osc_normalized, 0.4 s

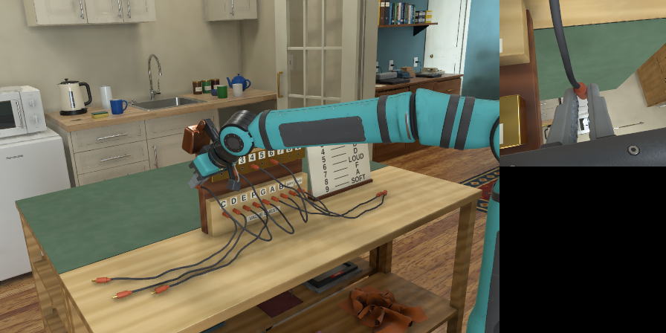R 610 -436 196, 50 -55 -67, 75 66 1, 12. Base. Camera 610 638 568, -13 -95 -30, -99 14 -4

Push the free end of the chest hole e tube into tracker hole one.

[-0.374, -0.204, -0.018, -0.004, -0.006, -0.228, 1.00, 0.000, 0.000, 0.000]
